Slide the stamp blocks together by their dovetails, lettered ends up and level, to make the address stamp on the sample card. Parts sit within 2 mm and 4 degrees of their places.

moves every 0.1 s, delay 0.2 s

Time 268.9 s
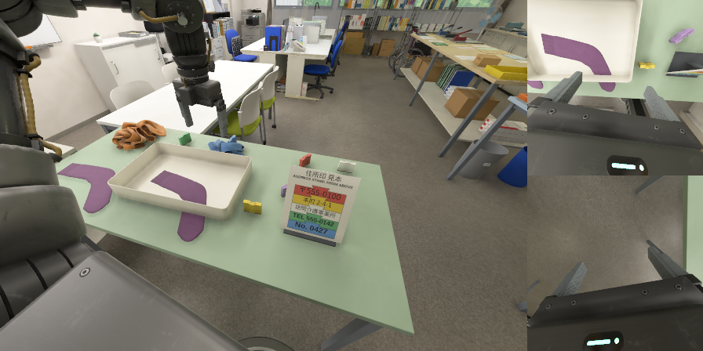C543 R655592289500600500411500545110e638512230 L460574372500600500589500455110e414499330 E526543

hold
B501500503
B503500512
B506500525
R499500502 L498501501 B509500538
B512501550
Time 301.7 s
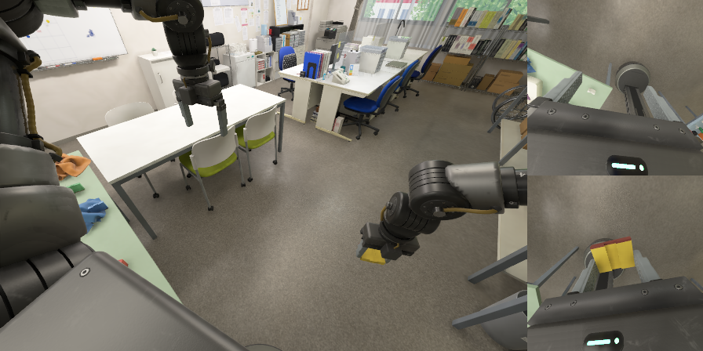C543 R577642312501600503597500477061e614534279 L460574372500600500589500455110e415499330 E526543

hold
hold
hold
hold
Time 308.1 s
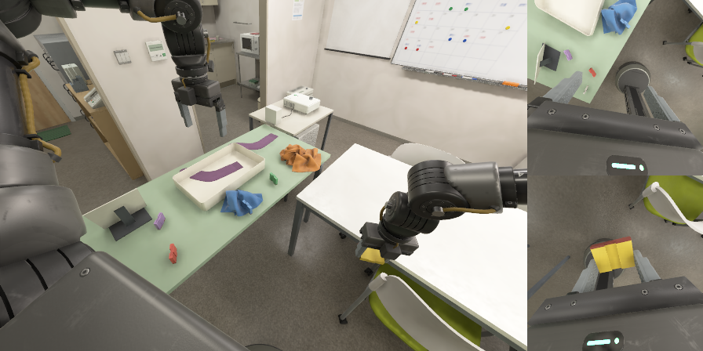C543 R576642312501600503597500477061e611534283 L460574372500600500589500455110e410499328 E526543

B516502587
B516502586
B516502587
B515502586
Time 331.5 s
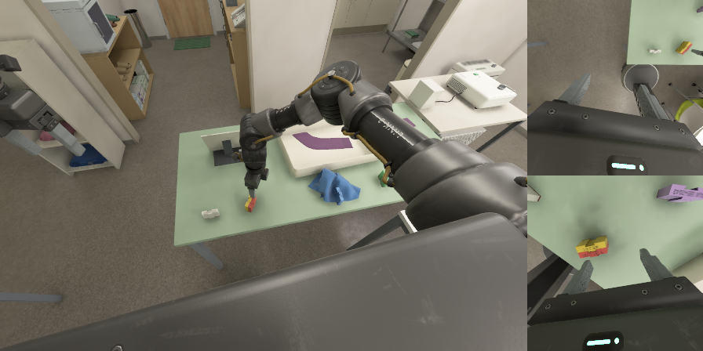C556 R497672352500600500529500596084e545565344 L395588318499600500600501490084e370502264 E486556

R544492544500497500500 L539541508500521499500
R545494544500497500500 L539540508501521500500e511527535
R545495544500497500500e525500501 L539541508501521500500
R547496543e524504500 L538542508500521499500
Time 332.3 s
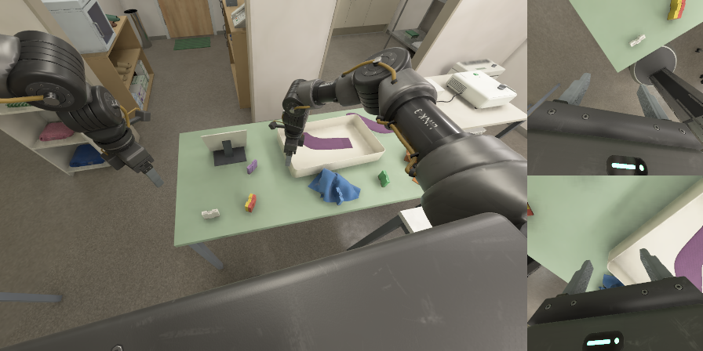C556 R533668385500600499521501598084e565564345 L424621324500600500578500438084e382521291 E486556

R556497530501497500500e514508499 L529547506500521499500
R557497526e512510499 L527549505500521500500
R559496522500498500500e510511498 L525551505500521500500
R561498516500497500500 L522552504501521500500
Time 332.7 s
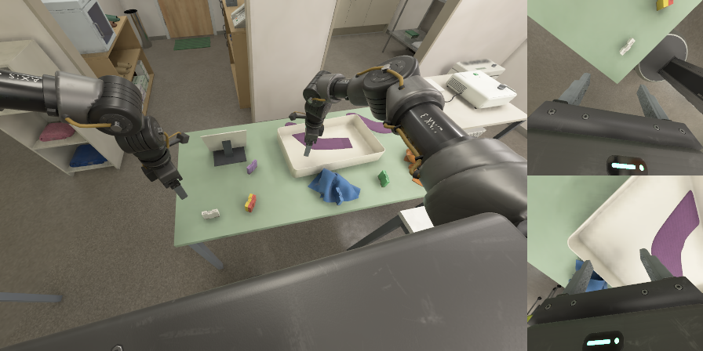C556 R554667397500600500518500598084e571567345 L436639326500600499557500418084e393533302 E486556

R562498511500497499500 L519552504501521499500e516552513
R563499504500497499500 L516553503501521499500e508560508
R562501497 L512554502500520500500e510558505
R561504488501497500500 L507548501501518500500e509544502
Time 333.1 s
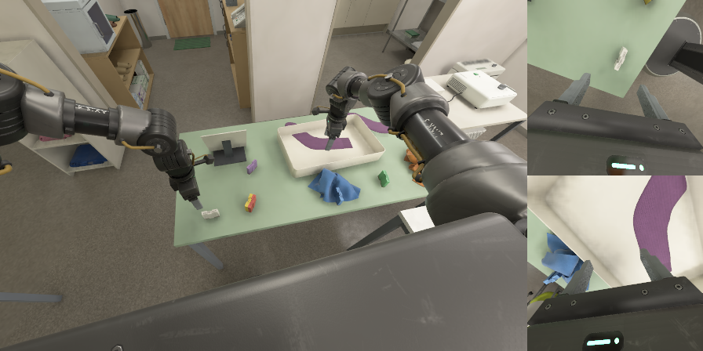C556 R578666402500600499514501599084e576570343 L444660328500600500532500405084e400552308 E486556

R560507480501497500500 L505540501501515500500e507538499
R557508473500497500500 L503528500501511500500e502529497
R554509468500498500500 L501519499500511500500
R550511465500498500500 L499510500500526500500e501509499
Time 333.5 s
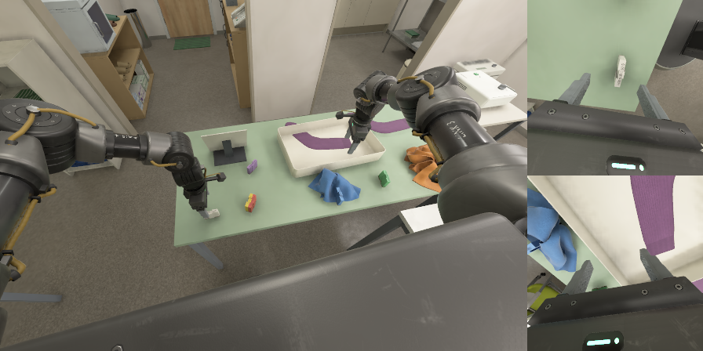C556 R601668395500600500510500599084e594569339 L446676328500600500512500401084e403568308 E486556

R548512462500497500500 L499504500500545500500e501502500
R546514461500497500500 L500500500501558500500e500501500
R544514461500497500500 L500499500501561500500e498501499
R539513465 L500500500500562500500
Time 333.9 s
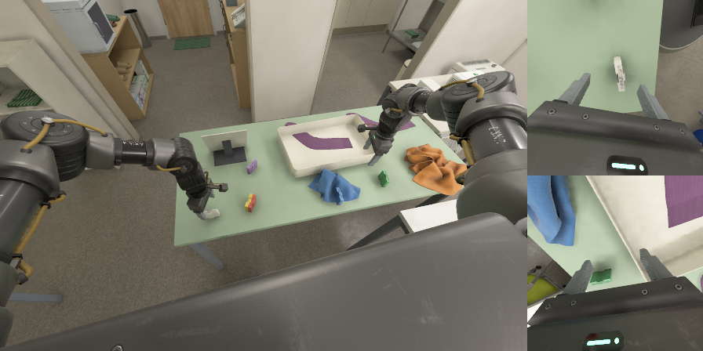C556 R620673381500600500506500600084e613567330 L446679328500600500462500407084e404570308 E486556

R531511471500498500500 L499500499500559500500e500500500
R523509478 L499500500500551500500
R516507484 L500500500500540499500e499499500
R508504491 L500500500500523500500
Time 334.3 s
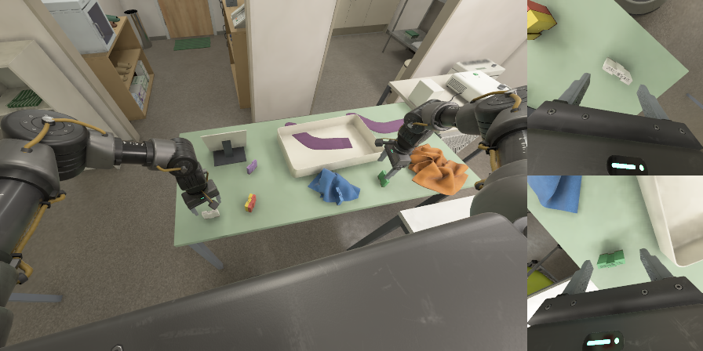C556 R633678369500600500504500600084e624568322 L446679328500600500408500461084e403570308 E486556

R504501496 L500500500500509500500
hold
hold
hold
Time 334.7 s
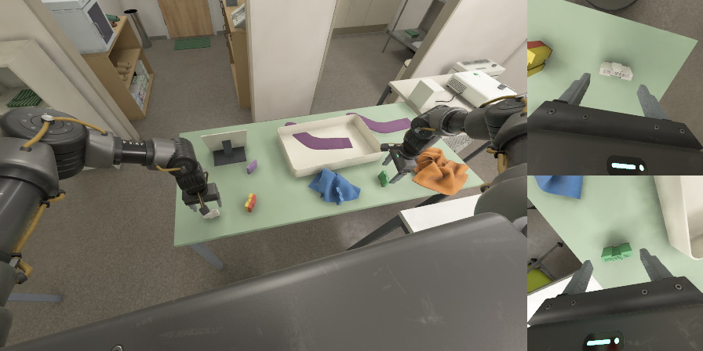C556 R635678367500600500504500600084e626567320 L446679328500600500402500480084e404569308 E486556

L500506499
L500512498
L500521498e501522496
L500525499e499527493
L500523499e501525494
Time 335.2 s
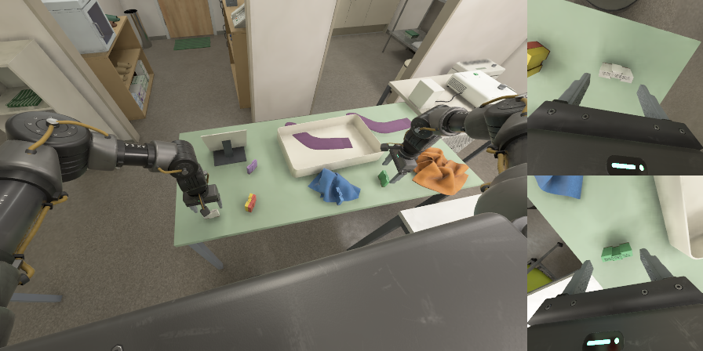C556 R635678367500600500504500600084e626567320 L446683328500600500402500480084e404573308 E486556

L500516500
L500508500
hold
hold
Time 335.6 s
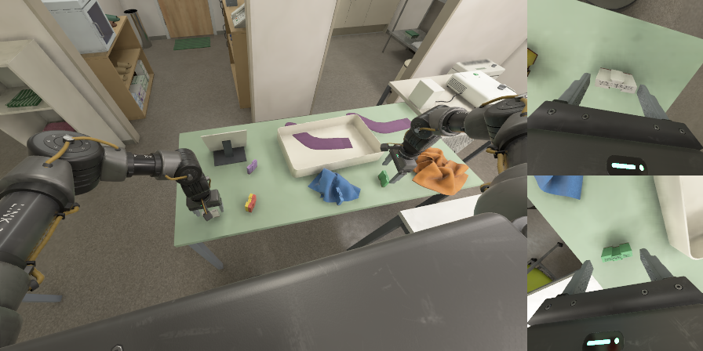C556 R635678367500600500504500600084e626567320 L446690328500600500402500480084e405580306 E486556

L500500499500499500460
L500500500500499500460
L500500500500500500460
R500500500 L500500500500500500460
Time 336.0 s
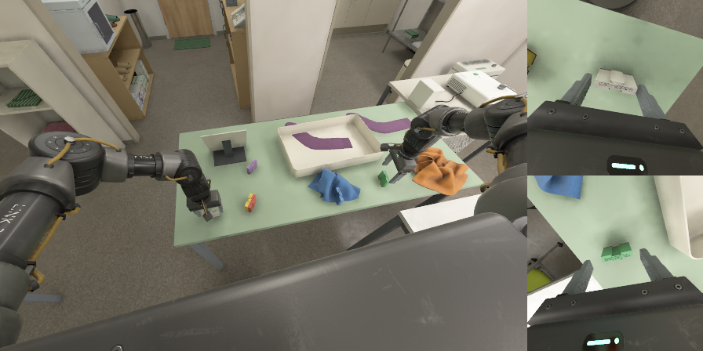C556 R635679367500600500504500600084e626567320 L446690328500600500402500479065e405580306 E486556

L500500500500500500490
L500500500500500500490
L500500500500500500490
hold
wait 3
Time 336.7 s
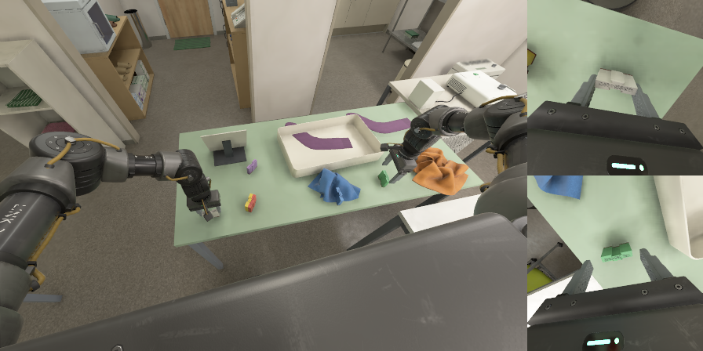C556 R635679367500600500504500600084e626568320 L446690328500600500402500479061e405580306 E486556

L500493499
L500485499500499500500
L501478501500494500500
L502475501500488500500
L505473502500483500500
L509471503500480500500
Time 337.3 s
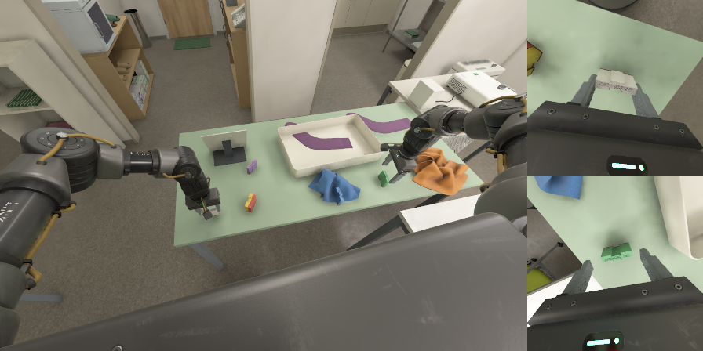C556 R635679367500600500504500600084e626568320 L447684328500600500403500475061e403576307 E486556

L515474505500480500500
L520478507500480500500
L524483509499480500500
L527488510499480500500
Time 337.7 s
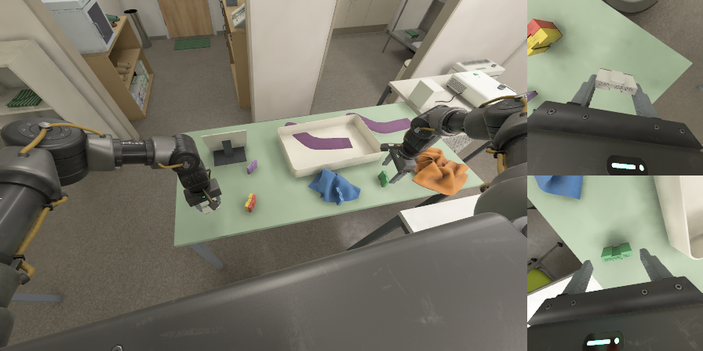C556 R635679367500600500504500600084e626568320 L451674329500600501413500451061e405572308 E486556

L529493511500480500500
L530497510500480500500
L530499511501480500500
L530500511501480500500e530504505
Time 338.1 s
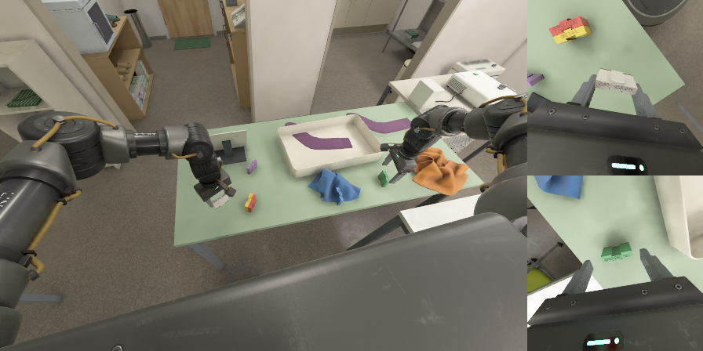C556 R635679367500600500504500600084e626568320 L461669333500600500429500429061e414572311 E486556

L529502511501481500500
L527504510500481500500
L523505509500483500500
L519506507500486500500
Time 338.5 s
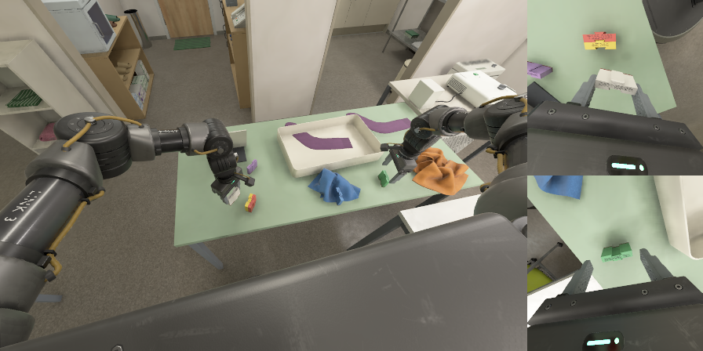C556 R635679367500600500504500600084e625568320 L473670337500600500450500413061e426575312 E486556

L512507505501490500500
L507507502501494500500
L502504501500497500500
L500501500500499500500
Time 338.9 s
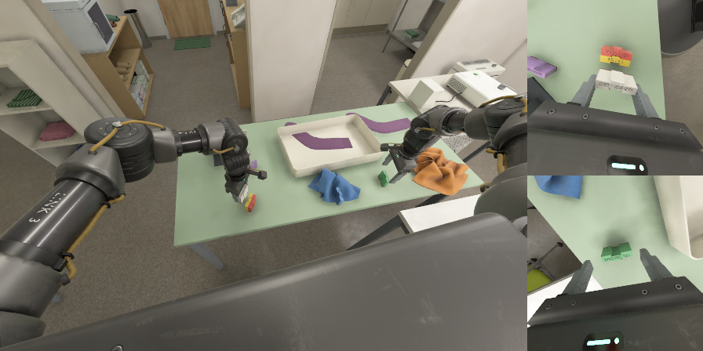C556 R635679367500600500504500600084e625568320 L479672340500600500467500406061e432578312 E486556

hold
L500500500
hold
L500502500
